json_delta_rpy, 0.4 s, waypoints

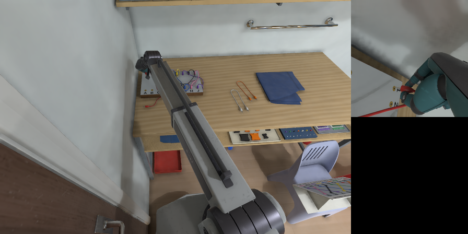R 881 278 948, 45 -23 -86, 45 89 -1, 0, tips 16 40 122, 16 61 122, 7 32 71, -8 29 64, -17 30 57. Base. Head -5 53. Camera 28 166 1606, 60 -5 -80, -8 -100 0

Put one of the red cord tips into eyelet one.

{"arm": {"position": {"x": 51.5, "y": 8.8, "z": -8.5}, "rotation": {"roll": -5.8, "pitch": -8.4, "yaw": 13.1}, "thumb": {"thumb_x": 1.1, "thumb_y": 11.9, "thumb_z": -5.2}, "index": {"index_x": 1.7, "index_y": -11.7, "index_z": -3.0}, "middle": {"middle_x": 0.0, "middle_y": 0.0, "middle_z": -0.2}, "ring": {"ring_x": -0.3, "ring_y": 0.2, "ring_z": -1.2}, "little": {"little_x": 0.9, "little_y": 0.1, "little_z": 0.4}}, "base": {"forward": 0.0, "left": 0.2, "turn_left": 0.0}}
